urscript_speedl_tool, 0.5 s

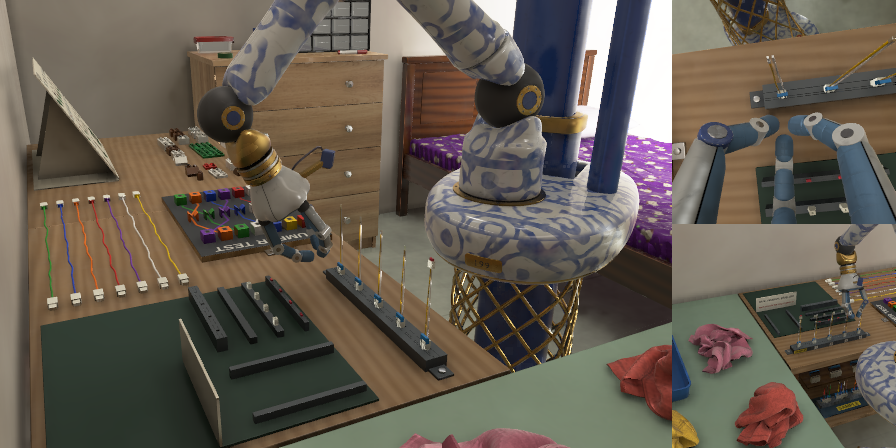R -29 366 853, 47 86 20, -13 29 -95, 11, tips 0 -14 145, 11 7 145, -11 7 145. Camera 430, 0 36 93, 100 -1 0

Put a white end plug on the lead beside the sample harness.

speedl(in_tool([-0.063, 0.035, -0.029, -0.36, -0.28, 0.96]), a=5)
rq_move(226)
set_thumb([0.000, -0.003, 0.001])
set_index([0.002, 0.001, 0.003])
set_middle([-0.003, 0.001, 0.001])
